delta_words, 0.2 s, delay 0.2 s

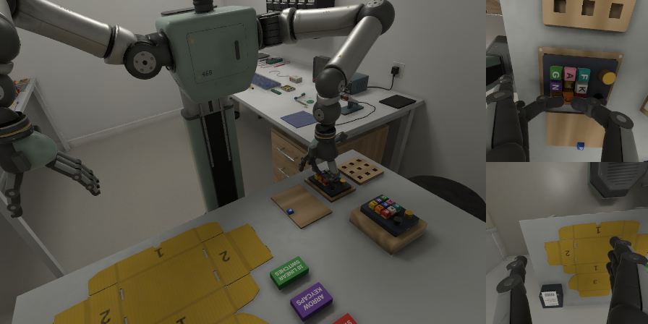R -430 341 428, 0 100 0, 89 0 46, 126, tips 0 -75 145, 23 74 147, 0 74 147, -23 74 147. L 201 567 703, 0 100 -1, 47 -1 -88, 9, tips 0 15 129, 23 -88 141, 0 -12 131, -23 -77 145. Base. Camera 603, -6 56 82, 99 10 0

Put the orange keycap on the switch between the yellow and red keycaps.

R right 0 tipaway 0 L down 1 open 2t500501500i500499500m500499500r500500500
